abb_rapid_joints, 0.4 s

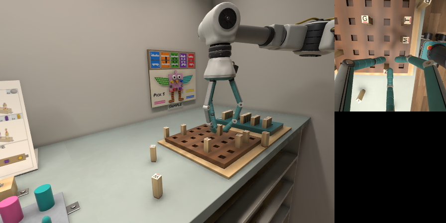R joints 99 37 -86 104 -86 96 91, 484 -78 93, 0 0 -100, -91 41 0, 26, tips 0 -19 199, 17 10 200, -17 9 200. Torso joints 286. Base. Camera 183 303 258, 81 -53 -23, -56 -83 -5
MoveAbsJ [99.1,37.4,-85.8,103.7,-85.7,96.0,90.5], vmax, fine, tool0;
g_MoveTo 25.5;
Set_thumb [0.0,-19.4,199.3];
Set_index [16.7,9.5,199.6];
Set_middle [-16.5,9.0,199.9];
Set_torso [286.1];
Set_base [0.0,0.0,0.0];

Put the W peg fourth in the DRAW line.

MoveAbsJ [98.8,18.4,-85.4,96.2,-86.3,95.6,76.3], vmax, fine, tool0;
g_MoveTo 25.7;
Set_thumb [0.0,-19.0,200.0];
Set_index [16.8,9.7,199.6];
Set_middle [-16.3,8.7,199.8];
Set_base [0.1,0.1,0.0];
